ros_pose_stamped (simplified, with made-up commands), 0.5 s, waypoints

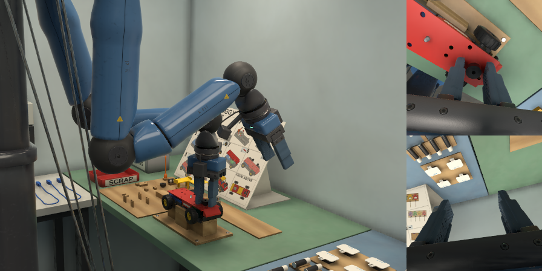R 439 -281 259, 50 -7 -87, 14 99 0, 68. L 387 -66 95, 0 0 -100, 42 -91 0, 30. Base. Camera -414 -1189 595, 56 80 -23, 82 -57 2
right_pose: {position: {x: 0.4387, y: -0.2814, z: 0.2588}, orientation: {x: 0.067, y: 0.963, z: -0.019, w: 0.259}}
right_gripper: {position: 0.0684}
left_pose: {position: {x: 0.3868, y: -0.0659, z: 0.0950}, orientation: {x: 0.976, y: 0.216, z: 0.000, w: 0.001}}
left_gripper: {position: 0.0297}
base: {forward: 0.0000, left: 0.0000, turn_left: 0.000}

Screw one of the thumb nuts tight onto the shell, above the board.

right_pose: {position: {x: 0.4388, y: -0.2816, z: 0.2590}, orientation: {x: 0.067, y: 0.963, z: -0.019, w: 0.259}}
left_pose: {position: {x: 0.3861, y: -0.0650, z: 0.0951}, orientation: {x: 0.693, y: 0.721, z: 0.000, w: 0.001}}
left_gripper: {position: 0.0302}
